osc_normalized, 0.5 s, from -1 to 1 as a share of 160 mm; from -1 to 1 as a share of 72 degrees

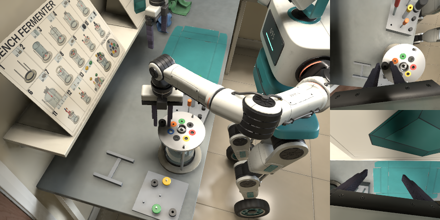R 550 -240 232, 0 0 -100, -39 -92 0, 128. L 518 211 195, 1 0 -100, -100 1 -1, 36. Base. Camera 501 791 973, 1 -63 -77, -100 -2 0

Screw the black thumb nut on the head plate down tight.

[0.000, 0.000, 0.000, 0.000, 0.000, 0.000, -1.00, -0.002, 0.001, 0.002, 0.000, -0.001, 0.324, 0.81, 0.000, 0.000, 0.000]
